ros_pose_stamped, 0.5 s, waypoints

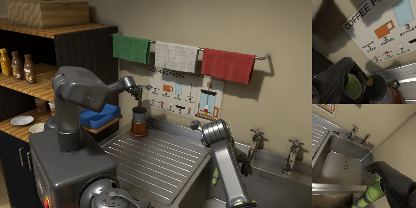R 435 -245 288, 0 0 -100, 100 0 0, 96, tips 15 -12 123, 21 106 124, 4 106 125, -13 107 122, -28 104 102. L 602 555 220, 24 18 -95, -68 -67 -30, 0, tips 21 -44 80, 17 -49 125, 6 -44 75, -10 -40 66, -22 -38 60. Base. Camera -173 -671 832, 54 74 -40, 82 -57 4
right_pose: {position: {x: 0.4346, y: -0.2452, z: 0.2876}, orientation: {x: -0.707, y: -0.707, z: -0.001, w: 0.001}}
right_gripper: {position: 0.0960}
right_thumb: {thumb_x: 0.0150, thumb_y: -0.0120, thumb_z: 0.1231}
right_index: {index_x: 0.0211, index_y: 0.1056, index_z: 0.1242}
right_middle: {middle_x: 0.0040, middle_y: 0.1063, middle_z: 0.1253}
right_ring: {ring_x: -0.0125, ring_y: 0.1067, ring_z: 0.1216}
right_little: {little_x: -0.0281, little_y: 0.1044, little_z: 0.1022}
left_pose: {position: {x: 0.6016, y: 0.5547, z: 0.2205}, orientation: {x: -0.910, y: 0.385, z: -0.074, w: 0.133}}
left_gripper: {position: 0.0000}
left_thumb: {thumb_x: 0.0209, thumb_y: -0.0439, thumb_z: 0.0804}
left_index: {index_x: 0.0170, index_y: -0.0489, index_z: 0.1248}
left_middle: {middle_x: 0.0059, middle_y: -0.0439, middle_z: 0.0746}
left_ring: {ring_x: -0.0103, ring_y: -0.0402, ring_z: 0.0660}
left_little: {little_x: -0.0220, little_y: -0.0385, little_z: 0.0596}
base: {forward: 0.0000, left: 0.0000, turn_left: 0.000}

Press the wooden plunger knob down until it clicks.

right_pose: {position: {x: 0.4365, y: -0.2442, z: 0.2873}, orientation: {x: -0.707, y: -0.707, z: 0.000, w: 0.001}}
left_pose: {position: {x: 0.6010, y: 0.5561, z: 0.2073}, orientation: {x: -0.913, y: 0.386, z: -0.055, w: 0.119}}
left_thumb: {thumb_x: 0.0209, thumb_y: -0.0440, thumb_z: 0.0804}
left_index: {index_x: 0.0177, index_y: -0.0448, index_z: 0.1234}
left_middle: {middle_x: 0.0059, middle_y: -0.0439, middle_z: 0.0745}
left_ring: {ring_x: -0.0103, ring_y: -0.0399, ring_z: 0.0668}
left_little: {little_x: -0.0218, little_y: -0.0382, little_z: 0.0604}
base: {forward: -0.0001, left: -0.0001, turn_left: 0.000}
